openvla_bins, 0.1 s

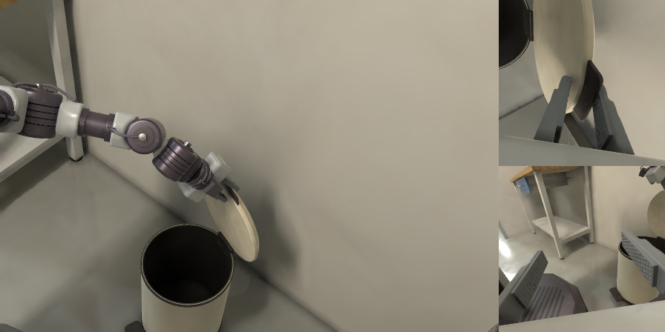R -293 412 1029, -30 -72 62, 95 -23 20, 104. L -45 65 1373, 49 35 80, 72 -68 -15, 29. Camera 1689, 14 -63 -77

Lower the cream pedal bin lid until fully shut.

128 128 128 128 128 128 255 113 136 123 131 133 126 69
